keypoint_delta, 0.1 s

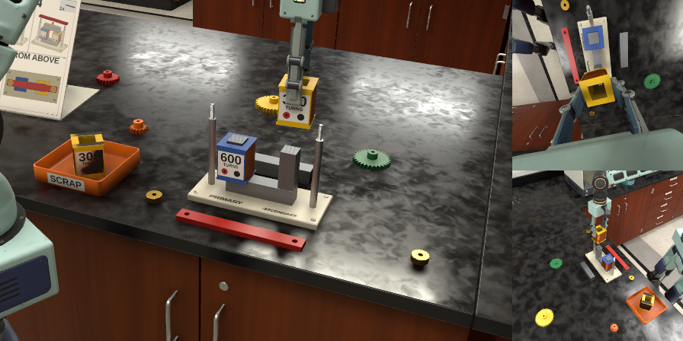R 88 407 1033, 0 100 -1, 24 1 97, 57. Base. Camera 649, 2 48 87, 100 -5 0

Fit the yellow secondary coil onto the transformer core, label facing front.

R495531505496500511505500489 B500500500
